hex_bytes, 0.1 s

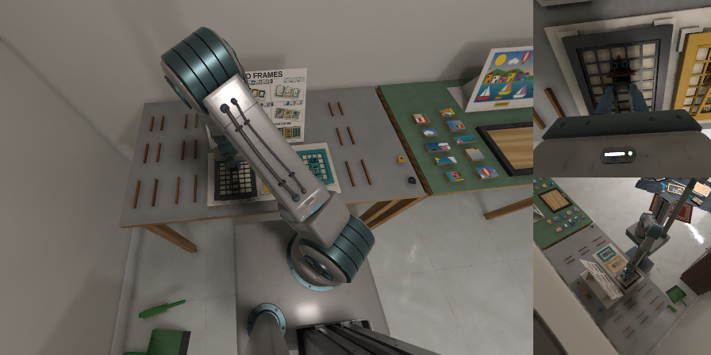R -131 761 447, 1 100 0, 100 -1 9, 31. Base. Head -6 62. Camera 797, 0 88 47, 100 0 0

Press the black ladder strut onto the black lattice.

7FF805835800800800FFF800800800800800
